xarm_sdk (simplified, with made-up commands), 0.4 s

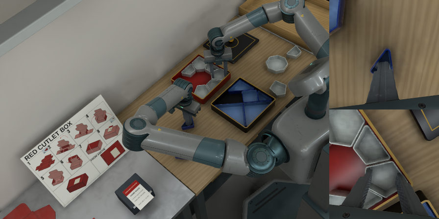R 643 -43 918, 0 -1 -100, -54 -84 0, 51. L 521 240 905, 0 0 -100, 94 34 0, 0. Base. Camera -387 722 2419, 55 -23 -80, -56 -81 -15
right.set_servo_cartesian([643.2, -42.9, 917.7, 179.8, -0.3, -32.6])
right.set_gripper_position(337)
left.set_servo_cartesian([520.5, 239.8, 905.1, -179.9, 0.1, 110.0])
left.set_gripper_position(0)
base.move(0.0, 0.0, 0.0)

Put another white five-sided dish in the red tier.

right.set_servo_cartesian([643.7, -42.8, 914.7, 179.8, -0.3, -32.6])
right.set_gripper_position(356)
left.set_servo_cartesian([520.8, 240.1, 902.1, -179.9, 0.1, 110.1])
